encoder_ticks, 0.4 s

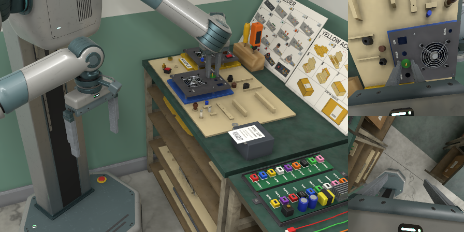R joints 67 49 -68 129 -100 102 -104, 467 -232 299, 0 0 -100, 0 -100 0, 128. L joints 63 13 117 106 -58 -79 24, 252 638 61, 0 0 -100, -47 -88 0, 32. Torso joints 838. Base. Camera 1230 -819 1027, -52 63 -57, 77 64 1
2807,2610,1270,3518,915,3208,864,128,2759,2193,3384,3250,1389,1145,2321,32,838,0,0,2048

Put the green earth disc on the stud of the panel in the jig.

2807,2610,1270,3518,915,3208,864,128,2759,2193,3384,3249,1389,1145,2322,42,838,0,0,2048
